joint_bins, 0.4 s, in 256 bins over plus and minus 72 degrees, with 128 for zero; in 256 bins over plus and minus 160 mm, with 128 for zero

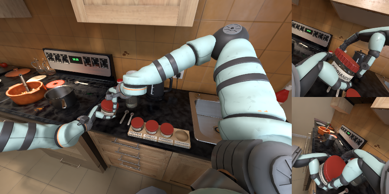R joints 116 66 -109 126 -142 50 -81, 470 -92 251, 11 35 -93, 99 2 13, 68, tips 11 -1 105, 18 80 105, 4 79 105. L joints 105 37 -120 107 -27 -44 -127, 472 -92 207, -7 -93 -37, -99 11 -10, 53, tips 13 -7 104, 17 -74 104, 3 -71 106. Torso joints 348. Base. Camera 87 -47 577, 67 -41 -62, -51 -86 2

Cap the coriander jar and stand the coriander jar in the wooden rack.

135 108 133 114 157 176 156 170 128 128 128 128 128 128 128 128 128 128 128 128 128 128 128 128 119 128 128 128 128 128 128 128 128 128 128 128 128 128
